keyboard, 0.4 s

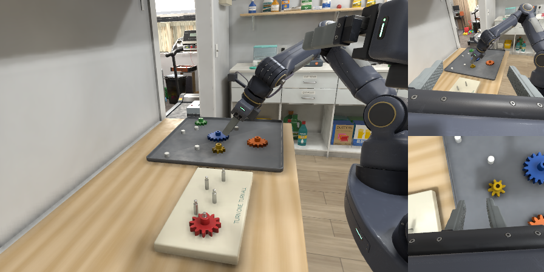R 68 310 844, -53 82 21, 38 1 93, 35. L 188 32 361, -15 13 98, 97 20 13, 110. Camera 424, -1 36 93, 100 4 0

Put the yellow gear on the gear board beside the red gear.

R> a8 f39 w49 e5 L> w1
